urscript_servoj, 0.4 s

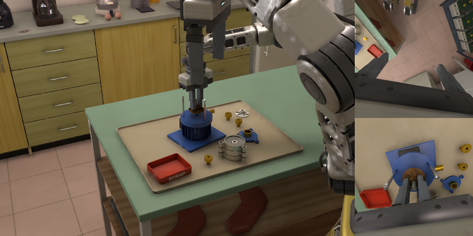R joints 102 43 -111 70 -77 81 56, 545 -315 139, 0 0 -100, -53 -85 1, 18. L joints -10 145 48 81 -34 115 -145, 322 244 529, 0 0 -100, 0 100 0, 110. Torso joints 439. Base. Camera 110 899 804, 34 -81 -49, -93 -37 -3
servoj([1.7737, 0.7519, -1.9433, 1.2189, -1.3524, 1.4112, 0.9760]) # right
rq_move(213) # right
servoj([-0.1689, 2.5389, 0.8347, 1.4090, -0.5848, 2.0132, -2.5391]) # left
rq_move(0) # left
set_torso([0.439])
set_base([0.000, 0.000, 0.0000])

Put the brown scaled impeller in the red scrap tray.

servoj([1.8709, 0.7355, -1.9030, 1.1953, -1.3218, 1.5390, 0.9735]) # right
rq_move(226) # right
servoj([-0.1699, 2.5381, 0.8342, 1.4109, -0.5856, 2.0113, -2.5391]) # left
set_base([0.000, 0.000, -0.0002])
